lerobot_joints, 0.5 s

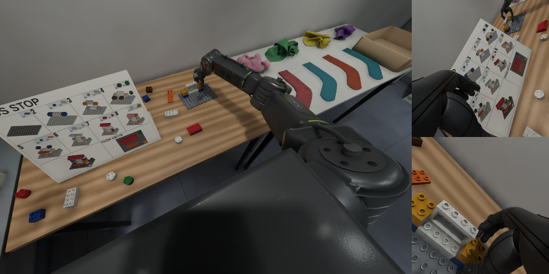R joints 63 33 -61 54 55 -51 15, 702 -284 51, 0 0 -100, 100 7 0, 40, tips 12 14 104, 20 66 105, 6 66 105, -9 35 49, -18 34 44. L joints 122 100 -95 120 107 -79 -11, 378 380 303, 0 0 -100, -82 57 0, 81, tips 13 10 103, 18 -89 104, 3 -90 105, -11 -90 102, -24 -88 86. Torso joints 667. Base. Camera 113 -29 560, 45 -23 -86, -45 -90 0
{"right_j1.pos": 62.8, "right_j2.pos": 33.1, "right_j3.pos": -60.5, "right_j4.pos": 53.8, "right_j5.pos": 55.1, "right_j6.pos": -51.0, "right_j7.pos": 14.8, "right_grip.pos": 49, "right_thumb_x.pos": 12.2, "right_thumb_y.pos": 13.8, "right_thumb_z.pos": 104.2, "right_index_x.pos": 19.8, "right_index_y.pos": 66.2, "right_index_z.pos": 105.2, "right_middle_x.pos": 6.0, "right_middle_y.pos": 65.8, "right_middle_z.pos": 104.9, "right_ring_x.pos": -8.7, "right_ring_y.pos": 34.6, "right_ring_z.pos": 48.7, "right_little_x.pos": -18.2, "right_little_y.pos": 34.2, "right_little_z.pos": 43.9, "left_j1.pos": 121.9, "left_j2.pos": 100.0, "left_j3.pos": -95.2, "left_j4.pos": 120.0, "left_j5.pos": 106.7, "left_j6.pos": -79.0, "left_j7.pos": -11.5, "left_grip.pos": 100, "left_thumb_x.pos": 12.6, "left_thumb_y.pos": 10.3, "left_thumb_z.pos": 103.3, "left_index_x.pos": 17.7, "left_index_y.pos": -89.1, "left_index_z.pos": 104.2, "left_middle_x.pos": 3.4, "left_middle_y.pos": -89.6, "left_middle_z.pos": 105.2, "left_ring_x.pos": -10.5, "left_ring_y.pos": -90.1, "left_ring_z.pos": 102.1, "left_little_x.pos": -23.7, "left_little_y.pos": -87.9, "left_little_z.pos": 85.7, "t1.pos": 666.8, "forward.pos": 0.0, "left.pos": 0.0, "turn_left.pos": 0.0}

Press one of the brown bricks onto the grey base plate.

{"right_j1.pos": 63.0, "right_j2.pos": 46.8, "right_j3.pos": -60.5, "right_j4.pos": 76.1, "right_j5.pos": 56.5, "right_j6.pos": -59.4, "right_j7.pos": 23.1, "right_grip.pos": 55, "right_thumb_x.pos": 13.0, "right_thumb_y.pos": 10.1, "right_thumb_z.pos": 104.2, "right_index_x.pos": 19.8, "right_index_y.pos": 67.4, "right_index_z.pos": 105.1, "right_middle_x.pos": 5.0, "right_middle_y.pos": 67.6, "right_middle_z.pos": 104.9, "right_ring_x.pos": -8.6, "right_ring_y.pos": 34.0, "right_ring_z.pos": 55.3, "right_little_x.pos": -17.4, "right_little_y.pos": 32.9, "right_little_z.pos": 47.3, "left_j1.pos": 122.6, "left_j2.pos": 98.5, "left_j3.pos": -93.7, "left_j4.pos": 118.5, "left_j5.pos": 107.6, "left_j6.pos": -80.7, "left_j7.pos": -10.6, "left_grip.pos": 100, "left_thumb_x.pos": 12.6, "left_thumb_y.pos": 10.3, "left_thumb_z.pos": 103.3, "left_index_x.pos": 17.7, "left_index_y.pos": -89.1, "left_index_z.pos": 104.2, "left_middle_x.pos": 3.4, "left_middle_y.pos": -89.6, "left_middle_z.pos": 105.2, "left_ring_x.pos": -10.5, "left_ring_y.pos": -90.1, "left_ring_z.pos": 102.1, "left_little_x.pos": -23.7, "left_little_y.pos": -87.9, "left_little_z.pos": 85.7, "t1.pos": 666.4, "forward.pos": 0.0, "left.pos": 0.1, "turn_left.pos": 0.0}
